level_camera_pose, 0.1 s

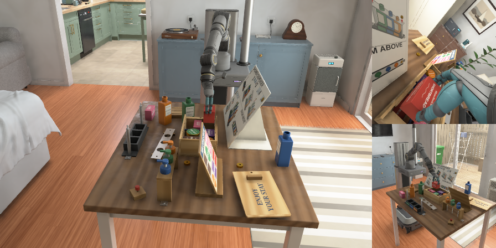R 109 545 1263, 0 100 0, -8 0 -100, 71, tips 13 -3 104, 18 80 105, 4 81 105. Base. Camera 692, 1 44 90, 100 -1 0
R527636566500600500492500400071t500500500i500500500m500500500 B500500500

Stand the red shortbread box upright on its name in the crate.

R527637565501600500491500400056t500508501i500494501m500498500
